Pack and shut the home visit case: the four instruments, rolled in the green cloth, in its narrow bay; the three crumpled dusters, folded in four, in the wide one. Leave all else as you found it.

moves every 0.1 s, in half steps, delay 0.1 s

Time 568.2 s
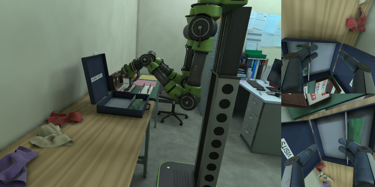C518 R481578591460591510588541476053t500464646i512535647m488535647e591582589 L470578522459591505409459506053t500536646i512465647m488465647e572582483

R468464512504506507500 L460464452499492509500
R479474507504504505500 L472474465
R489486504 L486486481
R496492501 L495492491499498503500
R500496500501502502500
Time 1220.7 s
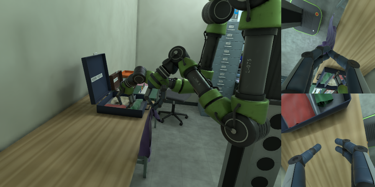C518 R480601503490598520590517460035t500473645i512526647m488526647e587561486 L519576435494599509401495490000t500508644i512497647m488498645e582560366

L500564500501500504500
L496564499
L492560501501500504500
L487554500499498504500
L482548502
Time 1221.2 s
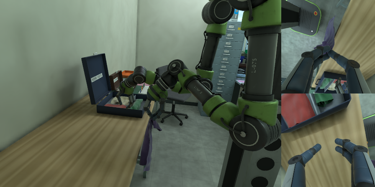C518 R480601503490597520590517460035t500473645i512526647m488526647e587561486 L519588435492599509401493490000t500508644i512497647m488498645e585560362

L477542501499496504500
L475538502
L482526502
hold
hold
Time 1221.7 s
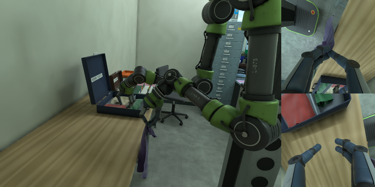C518 R480601503490597520590517460035t500473645i512526647m488526647e587561486 L514597435490599509401491488000t500508644i512497647m488498645e585560363

hold
L502498499
hold
hold
L490508501501498502500
